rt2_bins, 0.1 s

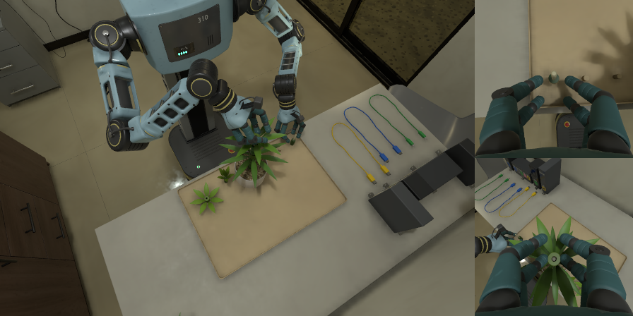R 516 7 318, 50 45 -74, 67 -75 0, 17, tips 19 -17 131, 19 17 131, -19 17 131, -19 -17 131. L 455 221 37, 49 -3 -87, -6 -100 0, 31, tips 18 24 131, 19 -23 131, -19 -23 131, -19 23 131. Base. Camera 777 -221 908, -36 22 -91, 50 87 1

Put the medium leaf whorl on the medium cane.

0 128 128 126 128 128 128 216 128 128 128 128 128 128 128 128 128 128 128 128 128 128 127 128 128 128 185 128 128 128 128 128 128 128 128 128 128 128 128 128 128 128
